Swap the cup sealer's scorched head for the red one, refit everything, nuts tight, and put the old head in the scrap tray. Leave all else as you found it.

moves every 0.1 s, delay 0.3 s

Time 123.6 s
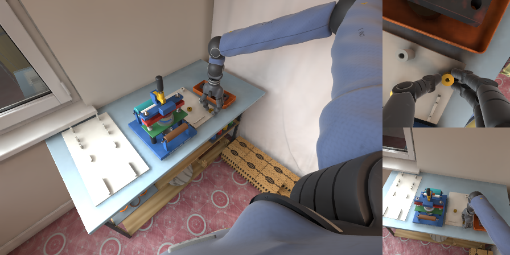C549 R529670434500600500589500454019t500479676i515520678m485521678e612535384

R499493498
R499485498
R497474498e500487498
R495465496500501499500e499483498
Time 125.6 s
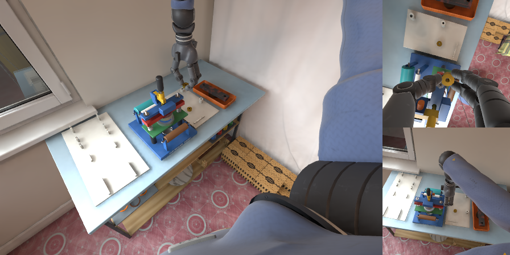C549 R492608411500600501582500443018t500480676i515520678m485521678e594495381

R493499494
R498499497
hold
hold
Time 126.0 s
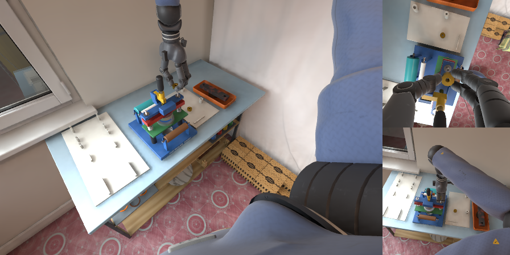C549 R482605405500600500581500441018t500480676i515520678m485521678e585491382

R500501500
R502504502
R504509504
R504512504
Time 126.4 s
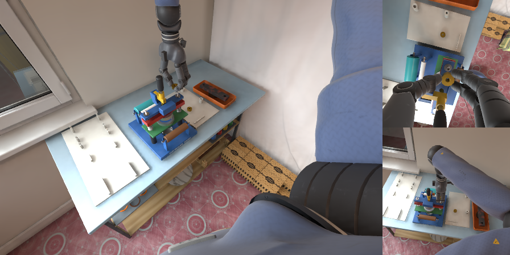C549 R482606405500600500581500441018t500480676i515520678m485521678e585492382

R503510502
R501507500501500500500
hold
hold
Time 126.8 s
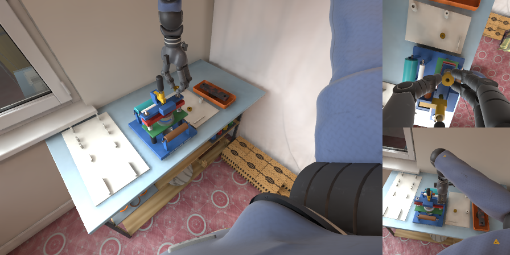C549 R484610407500600500581500441018t500480676i515520678m485521678e586494383

R500498498
hold
hold
hold
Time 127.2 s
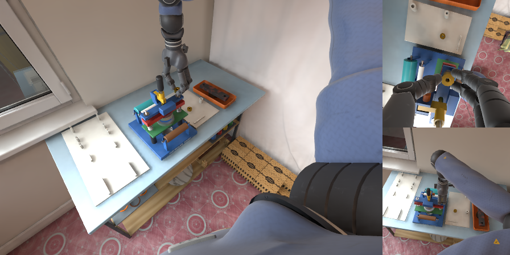C549 R484612407500600501581500441018t500480676i515520678m485521678e586495384

R499500499
R499502499
R499503498
R499503498
R499504499
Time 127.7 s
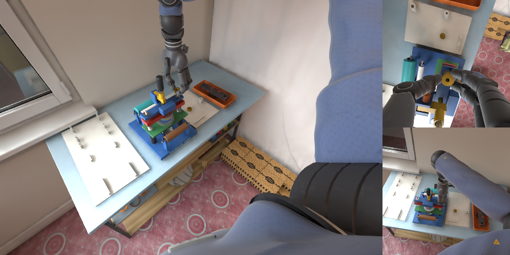C549 R484613407500600501581500441018t500480676i515520678m485521678e586496384

R500504499
R500504499e499502501
R499504499
R499503499
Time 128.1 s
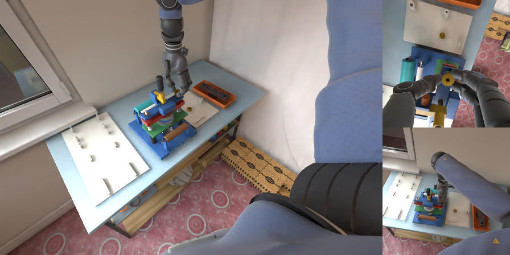C549 R484614407500600500581500441018t500480676i515520678m485521678e586497385

R500498499
hold
hold
hold
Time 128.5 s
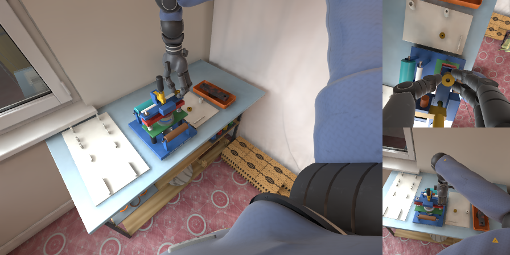C549 R484616407500600500581500442018t500480676i515520678m485521678e585497385

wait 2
R499499499t500505498i500496499m500495498
Rt500501500i500499500m500499500
Rt500498500i500501500m500501500
Rt500497500i500503500m500502500
Rt500496500i500504500m500504500
Rt500494500i500506500m500505500
Ri500505500
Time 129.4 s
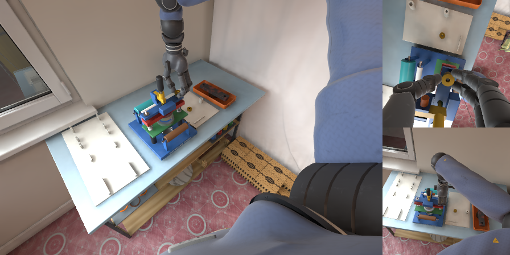C549 R484616407500600500581500441021t500479677i515521678m485523679e585497385

Ri500502500m500501500
hold
hold
hold
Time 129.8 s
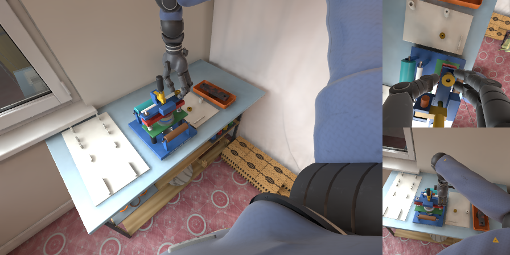C549 R484616407500600500581500441032t500473677i515526678m485528679e585497385

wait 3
R500500498
R501502497
R503503496
R505501494
R511499497
R518498505
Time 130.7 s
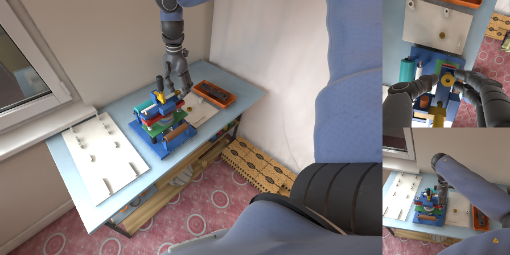C549 R484616407500600501581500441033t500472676i515527678m485527679e586497385

R523499504499501500500
R524499494t500504499
R517499482t500505499
R506498473e509499496
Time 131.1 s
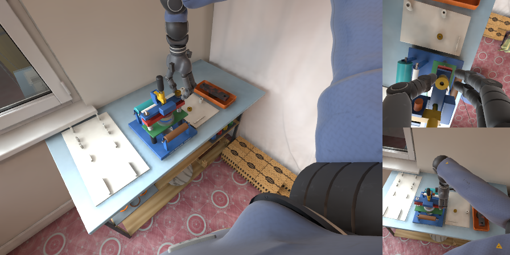C549 R488617406500600501581501442036t500468677i515527678m485527679e591498384

R492498472500499499500t500504499
R477499477
R471500489t500496501
R473500504t500493502
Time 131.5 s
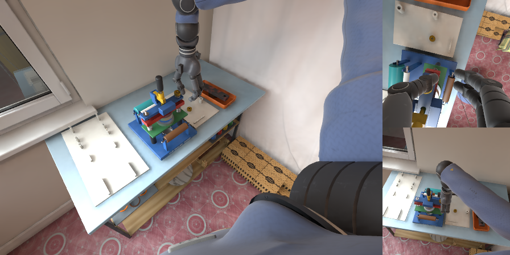C549 R496617402499600500580500440031t500474676i515527678m485527679e598499381

R482500517t500491503
R495500525t500490503
R509499526t500491502e506502499
R521500520t500497501e516503496
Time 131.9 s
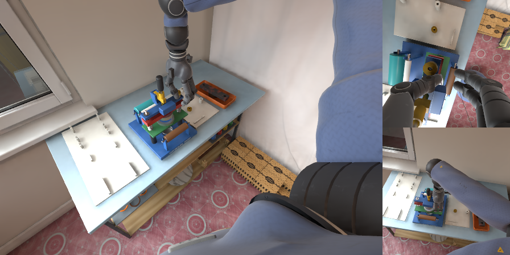C549 R487617398500600500581500441026t500479674i515527678m485527679e589498384

R524498508t500501500e522504495
R522498494t500503500e523504494
R515498482t500504499e518504495
R505498473t500505499e509502497
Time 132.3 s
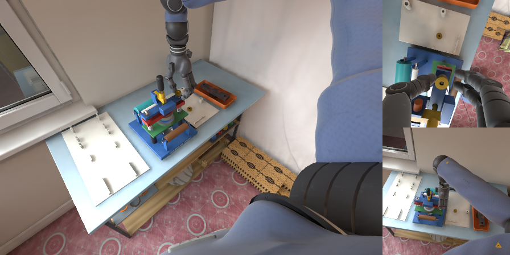C549 R490617407500600499581499441038t500466678i515527678m485527679e591498384

R491498472t500505499e496499501
R477499477e482497506
R471500490
R473500504t500494501
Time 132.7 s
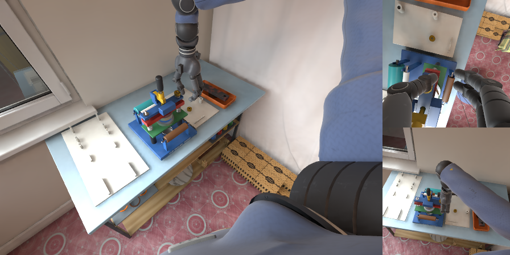C549 R496617402500600500580500440033t500472677i515527678m485527679e598499381

R482500517t500491502
R494500525t500490502
R509499526t500492502
R520499520e516504496
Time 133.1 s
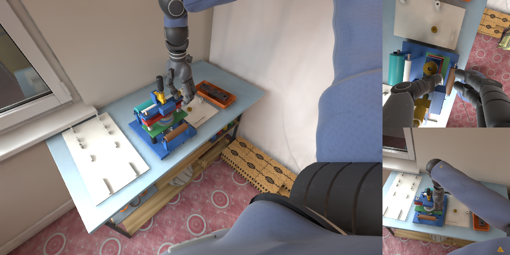C549 R488617397500600500581500441026t500479675i515527678m485527679e589498384

R524498508t500502500e521503494
R522498494e522503494
R514498482t500504499
R504499473t500505499
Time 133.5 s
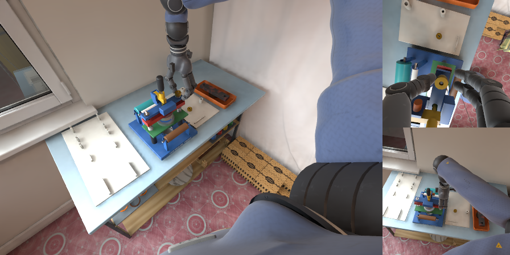C549 R490617407500600499581499441039t500466678i515527678m485527679e591498383

R491499471t500506499
R477498475t500502500
R470499489t500496501
R472500505t500494501e474499508
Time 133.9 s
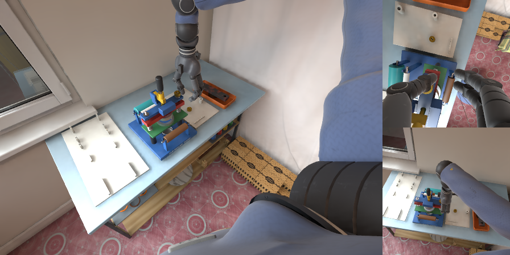C549 R496617402500600500580500440033t500471677i515527678m485527679e597499381

R482501517t500492502e483499505
R495500525t500491502e495501502
R509499526t500492502
R520499520
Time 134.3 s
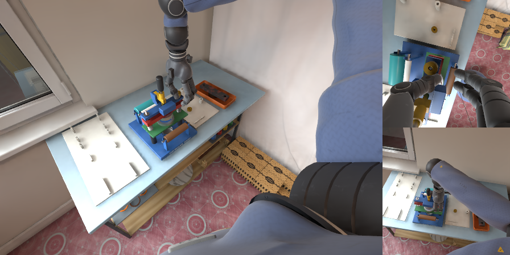C549 R487617398500600500581500441027t500478675i515527678m485527679e589498385

R524499508t500502500
R522498494t500503499
R515498482t500504499
R505498474t500505499
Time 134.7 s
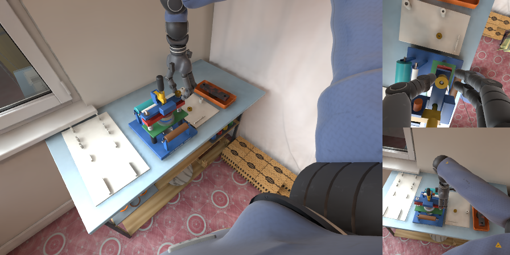C549 R490617407500600499581499441039t500466678i515527678m485527679e591498383

R491499473t500505499e496497501
R477499476
R471499489
R472500504t500494502
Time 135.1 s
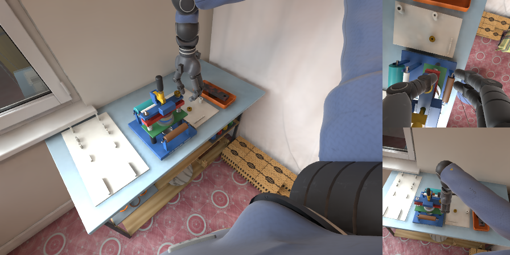C549 R496617402500600500580500440033t500472676i515527678m485527679e598499381

R482500517t500492503
R495500525t500491503
R501500524t500493502
R500500515e497501501
